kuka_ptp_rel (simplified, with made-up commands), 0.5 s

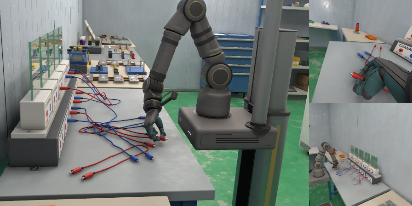R joints 1 19 11 141 86 43 -106, 300 197 12, -40 37 -84, 68 73 0, 2, tips 15 29 90, 15 49 91, 5 38 53. Torso joints 537. Base. Camera 502 1276 439, -16 -95 -26, -99 15 5

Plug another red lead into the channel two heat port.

PTP_REL {A1 -0.84, A2 -9.82, A3 -3.20, A4 -9.41, A5 -14.87, A6 -2.77, A7 30.58}
GRIP(0.0)
